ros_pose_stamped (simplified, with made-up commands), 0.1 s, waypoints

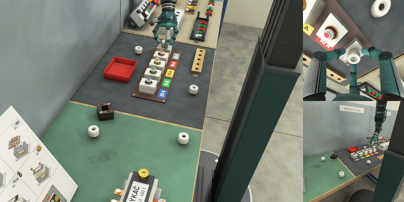R 299 -331 68, -1 0 -100, 24 -97 0, 48, tips 0 -32 152, 28 16 152, -28 16 152. Base. Camera 178 975 749, 10 -78 -62, -98 -18 8
pose: {position: {x: 0.2994, y: -0.3308, z: 0.0680}, orientation: {x: 0.992, y: 0.123, z: -0.006, w: 0.002}}
gripper: {position: 0.0480}
thumb: {thumb_x: 0.0000, thumb_y: -0.0323, thumb_z: 0.1521}
index: {index_x: 0.0279, index_y: 0.0161, index_z: 0.1520}
middle: {middle_x: -0.0280, middle_y: 0.0162, middle_z: 0.1522}
base: {forward: 0.0000, left: 0.0000, turn_left: 0.000}

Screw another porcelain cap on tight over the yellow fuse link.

pose: {position: {x: 0.2994, y: -0.3308, z: 0.0740}, orientation: {x: 0.862, y: 0.507, z: -0.004, w: 0.003}}
gripper: {position: 0.0483}
thumb: {thumb_x: 0.0000, thumb_y: -0.0324, thumb_z: 0.1521}
index: {index_x: 0.0285, index_y: 0.0160, index_z: 0.1520}
middle: {middle_x: -0.0283, middle_y: 0.0163, middle_z: 0.1522}
base: {forward: 0.0000, left: 0.0000, turn_left: 0.001}
